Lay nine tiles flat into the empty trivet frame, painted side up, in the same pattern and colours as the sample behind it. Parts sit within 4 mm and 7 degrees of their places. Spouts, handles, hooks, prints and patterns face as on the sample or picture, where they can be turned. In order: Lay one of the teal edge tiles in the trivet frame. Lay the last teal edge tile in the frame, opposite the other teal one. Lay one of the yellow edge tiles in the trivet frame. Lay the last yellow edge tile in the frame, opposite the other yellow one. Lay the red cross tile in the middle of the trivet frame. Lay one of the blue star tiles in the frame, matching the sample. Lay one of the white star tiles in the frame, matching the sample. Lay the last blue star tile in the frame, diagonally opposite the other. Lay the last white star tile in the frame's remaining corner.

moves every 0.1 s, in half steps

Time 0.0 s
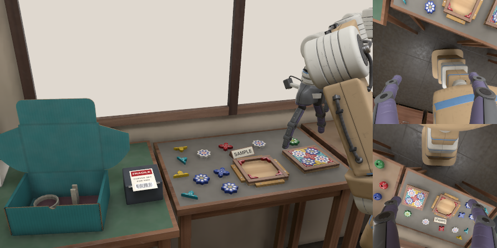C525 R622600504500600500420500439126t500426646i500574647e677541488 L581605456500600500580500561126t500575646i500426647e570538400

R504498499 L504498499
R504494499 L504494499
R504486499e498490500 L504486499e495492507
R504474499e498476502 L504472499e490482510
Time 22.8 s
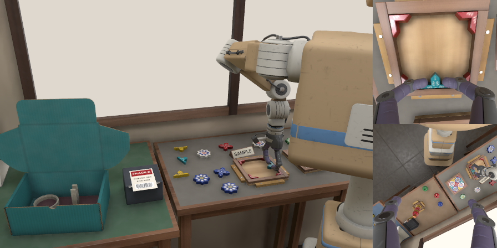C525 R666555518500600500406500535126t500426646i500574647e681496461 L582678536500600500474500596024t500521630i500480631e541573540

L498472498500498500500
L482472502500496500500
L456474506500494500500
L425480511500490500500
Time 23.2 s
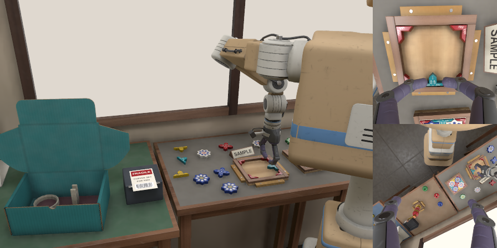C525 R667555518500600500406500535126t500426646i500574647e681496461 L577672536500600500471500596024t500521630i500480631e535569539

L393488516500486500500
L375494520500484500500e399478443
L371496519500482502500e407486435
L368496522500480502500
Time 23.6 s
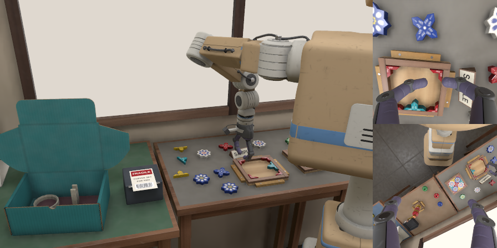C525 R666555518500600500406500535126t500426646i500574647e681496461 L552671541500600500460500592024t500521630i500480631e514565527

L363496521500480502500
L366496523500482500500
L366498523500482500500
L372502521500482502500
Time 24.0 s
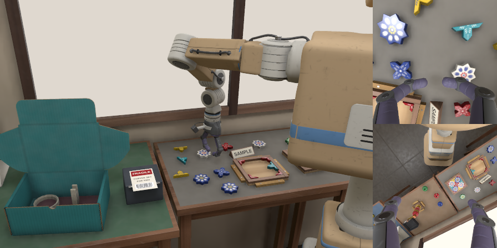C525 R666555517500600500406500535126t500426646i500574647e681497461 L526671546501600500449501586024t500521630i500480631e501564513

L385506518502484502500
L409510515502488502500
L439508510500492502500
L466504504
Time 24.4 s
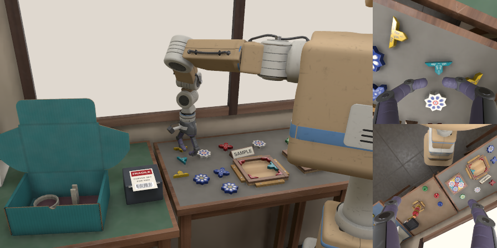C525 R666555518500600500406500535126t500426646i500574647e681497461 L502674550501600500439501580024t500521630i500480631e499565511

L488500501500498502500
hold
hold
hold
hold
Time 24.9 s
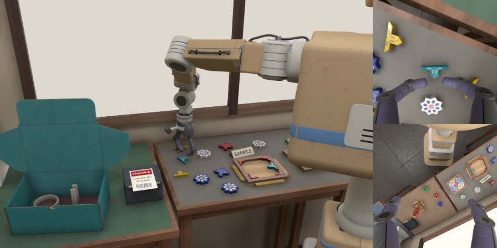C525 R666555518500600500406500535126t500426646i500574647e681497461 L500674550500600500439500579024t500521630i500480631e500565511

L502510498502502500500
L501522496
L501526496500502500500
L502524498
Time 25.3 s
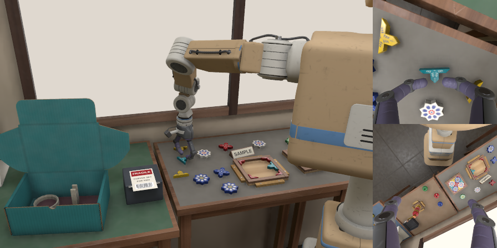C525 R666555518500600500406500535126t500426646i500574647e681497461 L500678550500600500439500580024t500521630i500480631e501567513

L503516497
L501508496
L502502498
hold
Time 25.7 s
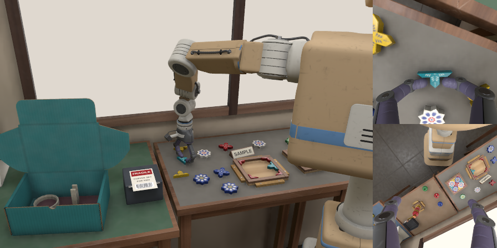C525 R666555518500600500406500535126t500426646i500574647e681497461 L500682550500600500440500580024t500521630i500480631e502568514

hold
Lt500494500i500505500
hold
Lt500495500i500505500
Lt500497500i500505500
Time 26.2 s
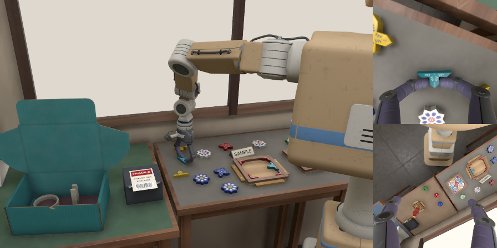C525 R666555518500600500406500535126t500426646i500574647e681497461 L500682550500600500440500580015t500515630i500484631e502569514

Lt500502499i500501499
Lt500500498i500504497
Lt500497497i500507496
hold
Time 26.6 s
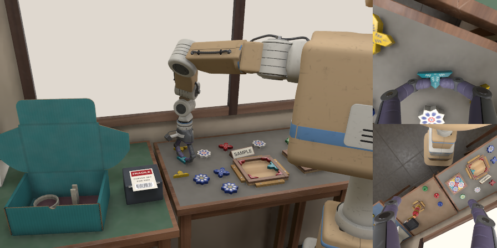C525 R666555518500600500406500535126t500426646i500574647e681497461 L500682550500600500440500580013t500516629i500486629e502568514

Lt500495499i500506498
L502490498t500495498i500506498
L502482498
L502474498i500507497
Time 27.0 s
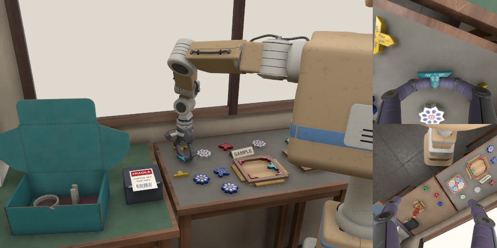C525 R666555518500600500406500535126t500426646i500574647e681497461 L500681550500600500440500580012t500515629i500486630e502568513

L502468498
L503464495
L511464495500502500500
L530466487500506500500
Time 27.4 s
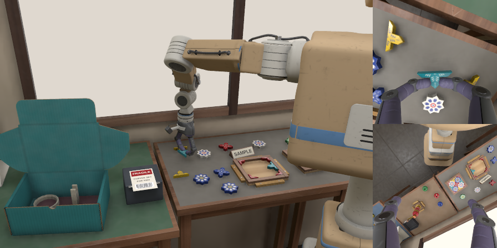C525 R666555518500600500406500535126t500426646i500574647e681497461 L501674550500600500440500580012t500515629i500486630e499565510

L555470479500510500500
L584480471500514500500
L606490463500518500500
L620494458498522500500
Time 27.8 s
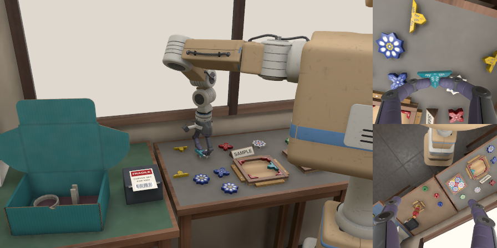C525 R667555517500600500406500535126t500426646i500574647e681497461 L521670544500600501450499587012t500515629i500486630e498563509

L622496458498522500500
L623498455500522498500
L619502456500522498500e548514559
L614510459500520500500e563516570
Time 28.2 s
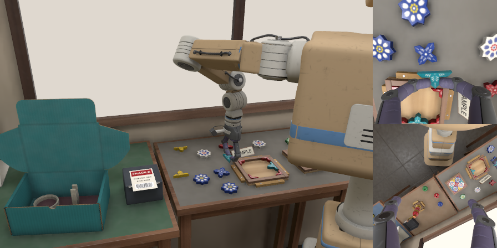C525 R666555518500600500406500535126t500426646i500574647e681497461 L547671535500600501466499594012t500515629i500486630e505566519

L601518465500518500500
L574520473498514498500
L547516483500508498500
L521506491
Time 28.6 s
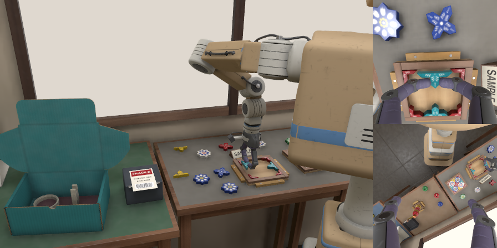C525 R667555518500600500406500535126t500426646i500574647e681496461 L561675530500600500474500596012t500515629i500486630e518571529

hold
hold
hold
L502498500500502500500
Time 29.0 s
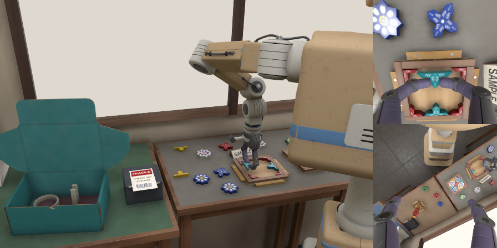C525 R666555518500600500406500535126t500426646i500574647e681496461 L561675530500600500474500596012t500515629i500486630e518571529

L504500499
L503502497
L502504498
L502506498
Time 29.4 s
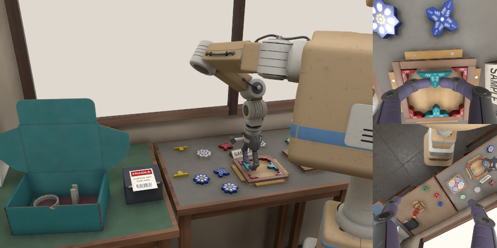C525 R667555518500600500406500535126t500426646i500574647e681496461 L561677530500600500474500597012t500515629i500486630e519572529

L502506498
L500510498
L497512497
L497510497
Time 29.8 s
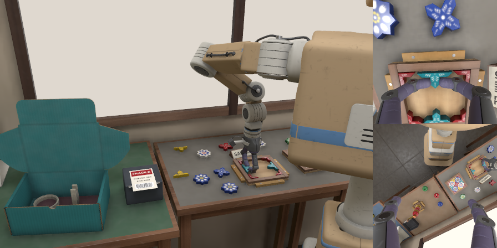C525 R667555518500600500406500535126t500426646i500574647e681496461 L561679530500600500474500597012t500515629i500486630e519574529

L499504496
hold
L502498498
hold
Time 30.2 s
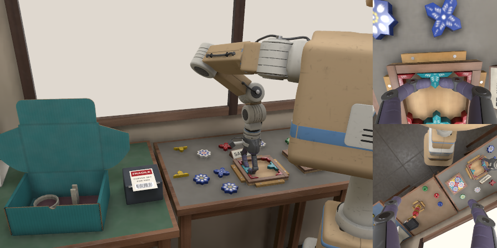C525 R666555518500600500406500535126t500426646i500574647e681496461 L561680530500600500474500597012t500515629i500486630e519574529

hold
Lt500497499i500506498
L500496498t500499499i500502499
Lt500501500i500499500
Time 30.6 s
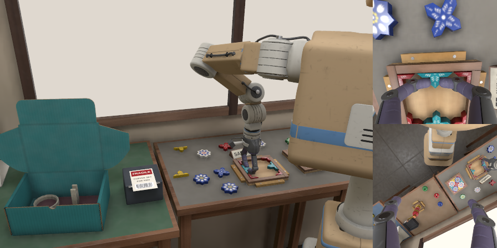C525 R666555518500600500406500535126t500426646i500574647e681496461 L561680530500600500474500597013t500515629i500486630e519574529

Lt500503500i500497500
L502496498t500505500i500496500
Lt500504500
Lt500502500i500497500
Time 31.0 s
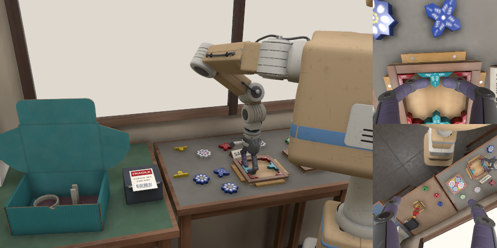C525 R666555518500600500406500535126t500426646i500574647e681496461 L561680530500600500474500597022t500520629i500481630e519574529

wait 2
Li500499500
hold
L502494498
L502492498
L502484498
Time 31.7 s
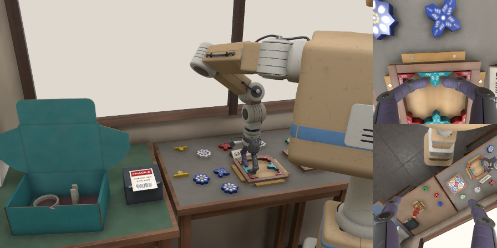C525 R666555518500600500406500535126t500426646i500574647e681496461 L561679530500600500474500597023t500520629i500480630e519574529

L500476498
L498472498500498500500
L492472502500494500500
L471474517500478500500
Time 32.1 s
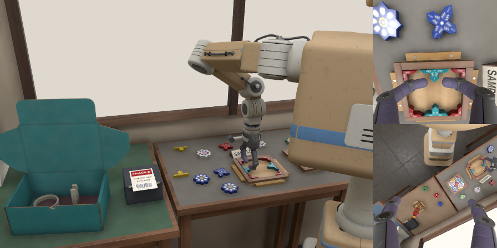C525 R667555518500600500406500535126t500426646i500574647e681496461 L560674531500600500472500596023t500520629i500480630e517571528

L446476533500460500500
L413484551500440500500
L390490566500422500500
L379494571500414500500
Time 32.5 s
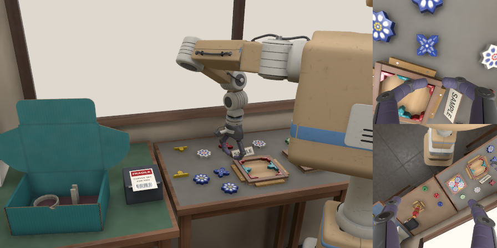C525 R666555518500600500406500535126t500426646i500574647e681496461 L542671541501600500435500576023t500520629i500480630e506567519

L372496577500410502500
L374498576500410502500e500494502
L377498573500412502500e514502517
L381502572500416502500
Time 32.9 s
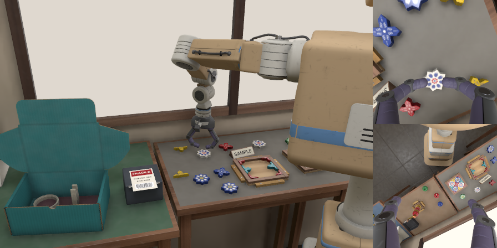C525 R667555518500600500406500535126t500426646i500574647e681496461 L514671558501600499402501518023t500520629i500480630e505566518

L395508561500426502500
L426508544503448503500
L453508527503466503500
L480504511502484502500
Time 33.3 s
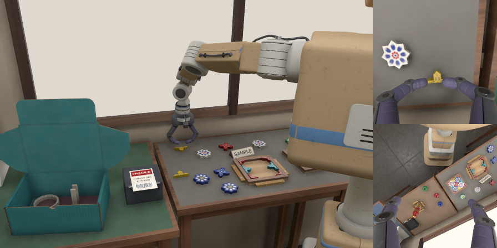C525 R666555518500600500406500535126t500426646i500574647e681497461 L497674569501600500403501476023t500520629i500480630e513572525

hold
L502496498500500502500
L501496496
hold
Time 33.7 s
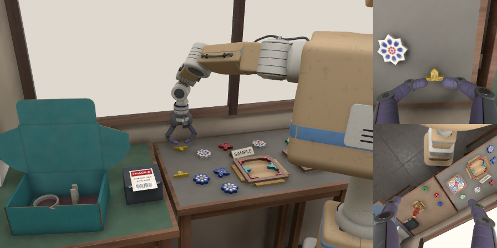C525 R666555517500600500406500535126t500426646i500574647e681497461 L496674570500600500403500474023t500520629i500480630e514573526

L503498495
L501510496
L501522496
L503526495500498500500
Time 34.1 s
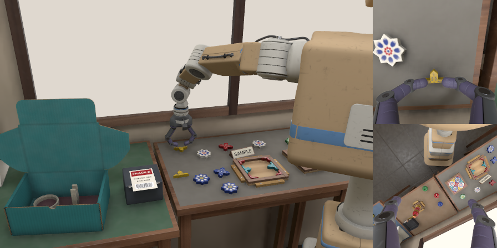C525 R666555518500600500406500535126t500426646i500574647e681497461 L496677570500600500403500474023t500520629i500480630e516576526

L501522496
L503516495
L503510495
hold
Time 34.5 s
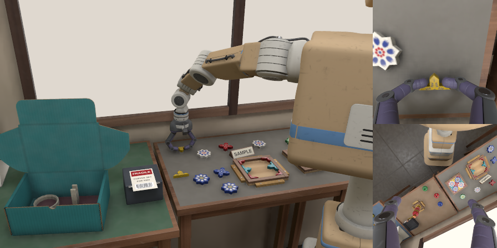C525 R666555518500600500406500535126t500426646i500574647e681497461 L496682569500600500404500473023t500520629i500480630e519580527

hold
L503496495
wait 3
L503494493
hold
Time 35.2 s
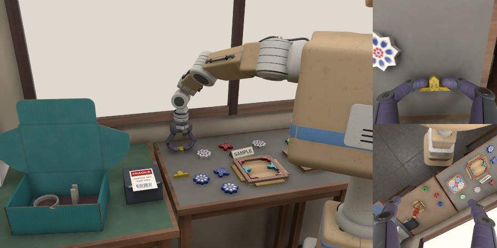C525 R666555518500600500406500535126t500426646i500574647e681497461 L496682569500600500404500473023t500520629i500480630e519580527

L503494493
hold
hold
L503494495
Lt500495500i500505500
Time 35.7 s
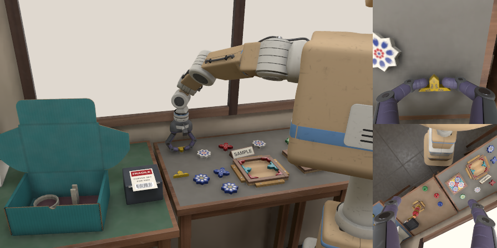C525 R666555518500600500406500535126t500426646i500574647e681497461 L496682569500600500404500473023t500520629i500480630e518580527

hold
Li500505500
Lt500497501i500505500
Lt500502500i500501499
Lt500500499i500504498
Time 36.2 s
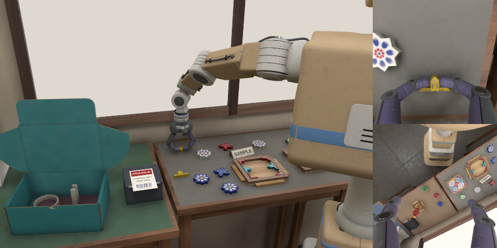C525 R666555518500600500406500535126t500426646i500574647e681497461 L496682569500600500404500473014t500516630i500485631e518580527

Lt500498497i500506496
Lt500496498i500507497
L503492495t500495498i500507497
L503484495
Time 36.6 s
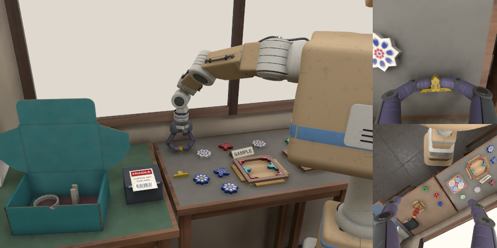C525 R666555518500600500406500535126t500426646i500574647e681497461 L496682569500600500404500473012t500516629i500487630e518580527

L503476495t500495498
L503470495i500507497
L503464493
L506462492
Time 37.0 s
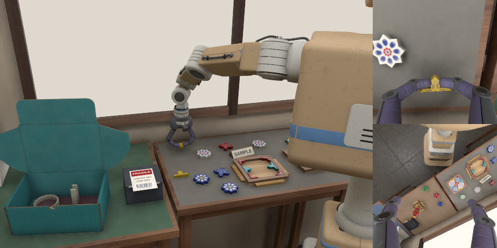C525 R666555518500600500406500535126t500426646i500574647e681497461 L496677569500600500404500473012t500515629i500486630e514575525

L520466489
L541470482
L567474472
L594484464
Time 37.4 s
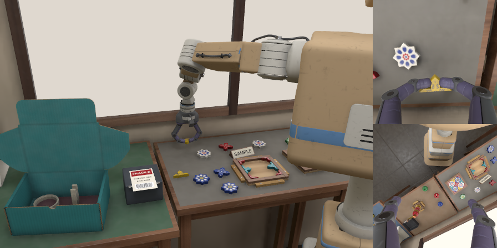C525 R666555518500600500406500535126t500426646i500574647e681497461 L504671566500600500404500473012t500515629i500486630e508568521

L615490457
L619496456e503494503
L619498454
L623496455
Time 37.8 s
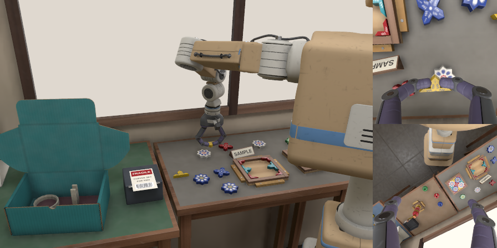C525 R667555518500600500406500535126t500426646i500574647e681497461 L529670557499600500404500473012t500515629i500486630e507567520

L621498454
L617500455
L613504458
L606514459e563522543
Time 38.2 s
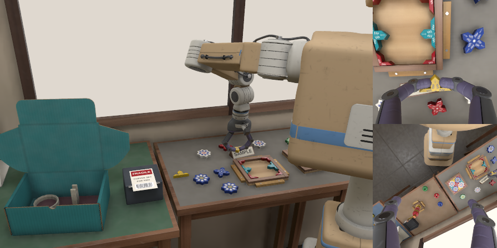C525 R667555518500600500406500535126t500426646i500574647e681497461 L555671548500600500404500473012t500515629i500486630e515571527

L587520468
L555518479
L530512487
L513504493
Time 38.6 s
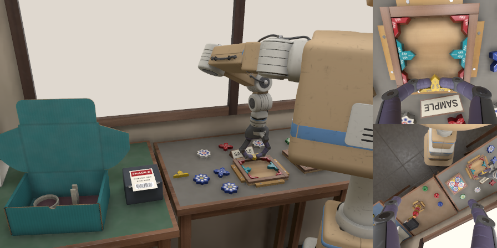C525 R667555518500600500406500535126t500426646i500574647e681496461 L568675543500600500404500473012t500515629i500486630e525575533

hold
L502496498
hold
L501496496500502500500
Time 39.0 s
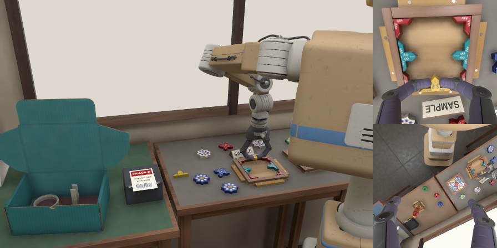C525 R666555518500600500406500535126t500426646i500574647e681496461 L569675543500600500404500474012t500515629i500486630e525575533

L503498495
L503500495500502500500
L503502495
L501504496
